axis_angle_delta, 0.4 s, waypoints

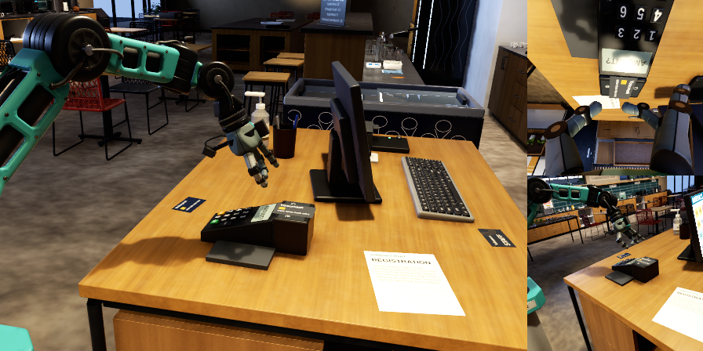R 495 -396 150, 0 -48 -88, 99 9 -5, 24, tips 0 -24 115, 19 78 115, 0 15 112, -19 78 115. Camera -429 -573 517, 92 18 -36, 20 -98 2

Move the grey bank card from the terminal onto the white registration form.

position: 0.8 -5.7 -2.1; rotation: -0.36 -0.29 -0.88 8.3; gripper: 6.0; thumb: 0.0 -1.4 0.0; index: 0.0 0.7 -0.6; middle: 0.0 2.2 0.4; ring: 0.0 0.7 -0.6
